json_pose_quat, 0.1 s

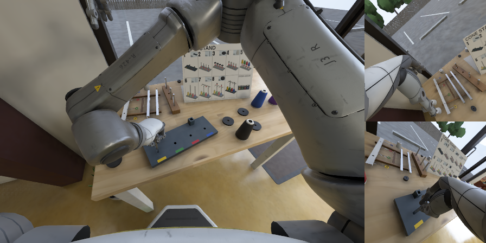R 375 99 95, 6 -3 -100, 91 -41 6, 0, tips 18 44 133, 25 57 135, 6 61 134, -11 47 60. L 596 226 411, 0 -1 -100, -98 -18 0, 104, tips 9 10 133, 25 -112 135, 6 -113 135, -11 -113 131. Base. Camera 134 1 475, 67 -1 -74, -2 -100 0
{"right": {"position": [0.375, 0.099, 0.095], "rotation": [0.027, 0.841, 0.540, 0.017], "gripper": 0.000, "thumb": [0.018, 0.044, 0.133], "index": [0.025, 0.057, 0.135], "middle": [0.006, 0.061, 0.134], "ring": [-0.011, 0.047, 0.060]}, "left": {"position": [0.596, 0.226, 0.411], "rotation": [0.003, 0.769, -0.639, 0.001], "gripper": 0.104, "thumb": [0.009, 0.010, 0.133], "index": [0.025, -0.112, 0.135], "middle": [0.006, -0.113, 0.135], "ring": [-0.011, -0.113, 0.131]}, "base": [0.000, 0.000, 0.000]}

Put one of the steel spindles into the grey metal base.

{"right": {"thumb": [0.015, 0.064, 0.124], "index": [0.023, 0.049, 0.132], "middle": [0.006, 0.048, 0.128]}}
